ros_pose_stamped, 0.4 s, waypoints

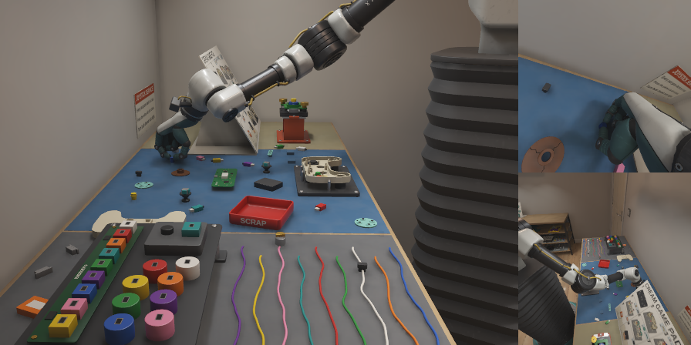R 283 -738 5, 0 0 -100, 3 -100 0, 1, tips 18 34 106, 18 57 108, 7 43 70, -9 40 62, -21 40 56. Base. Camera 1219 76 372, -82 -48 -31, -51 86 0
pose: {position: {x: 0.2831, y: -0.7384, z: 0.0052}, orientation: {x: 1.000, y: 0.017, z: 0.000, w: 0.001}}
gripper: {position: 0.0013}
thumb: {thumb_x: 0.0179, thumb_y: 0.0337, thumb_z: 0.1062}
index: {index_x: 0.0185, index_y: 0.0568, index_z: 0.1077}
middle: {middle_x: 0.0067, middle_y: 0.0432, middle_z: 0.0703}
ring: {ring_x: -0.0094, ring_y: 0.0405, ring_z: 0.0622}
little: {little_x: -0.0213, little_y: 0.0400, little_z: 0.0560}
base: {forward: 0.0000, left: 0.0000, turn_left: 0.000}

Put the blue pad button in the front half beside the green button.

pose: {position: {x: 0.2828, y: -0.7395, z: 0.0227}, orientation: {x: 1.000, y: 0.016, z: 0.000, w: 0.001}}
gripper: {position: 0.0000}
thumb: {thumb_x: 0.0181, thumb_y: 0.0352, thumb_z: 0.1055}
index: {index_x: 0.0194, index_y: 0.0549, index_z: 0.1072}
middle: {middle_x: 0.0066, middle_y: 0.0432, middle_z: 0.0697}
ring: {ring_x: -0.0095, ring_y: 0.0405, ring_z: 0.0620}
little: {little_x: -0.0211, little_y: 0.0402, little_z: 0.0558}
base: {forward: -0.0001, left: 0.0001, turn_left: 0.000}
